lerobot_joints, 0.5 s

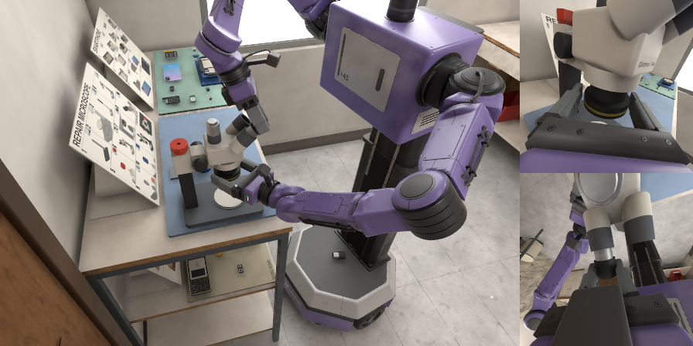R joints 138 13 46 95 10 -82 87, 419 0 1130, -33 27 -90, -41 -91 -12, 35. L joints 82 33 54 102 104 -45 -4, 497 -53 970, 43 -90 0, -90 -43 0, 82. Torso joints 813. Base. Camera 739 575 1607, -34 -63 -70, -88 48 0
{"right_j1.pos": 138.5, "right_j2.pos": 13.2, "right_j3.pos": 46.3, "right_j4.pos": 94.5, "right_j5.pos": 10.2, "right_j6.pos": -81.8, "right_j7.pos": 87.2, "right_grip.pos": 37, "left_j1.pos": 82.3, "left_j2.pos": 33.3, "left_j3.pos": 54.5, "left_j4.pos": 102.3, "left_j5.pos": 104.1, "left_j6.pos": -44.7, "left_j7.pos": -4.5, "left_grip.pos": 87, "t1.pos": 812.5, "forward.pos": 0.0, "left.pos": 0.0, "turn_left.pos": 0.0}

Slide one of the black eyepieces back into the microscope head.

{"right_j1.pos": 134.3, "right_j2.pos": 13.3, "right_j3.pos": 45.9, "right_j4.pos": 90.5, "right_j5.pos": 11.9, "right_j6.pos": -84.9, "right_j7.pos": 85.0, "right_grip.pos": 34, "left_j1.pos": 82.3, "left_j2.pos": 33.2, "left_j3.pos": 54.5, "left_j4.pos": 102.3, "left_j5.pos": 104.1, "left_j6.pos": -44.7, "left_j7.pos": -4.4, "left_grip.pos": 87, "t1.pos": 812.6, "forward.pos": 0.0, "left.pos": 0.0, "turn_left.pos": 0.0}
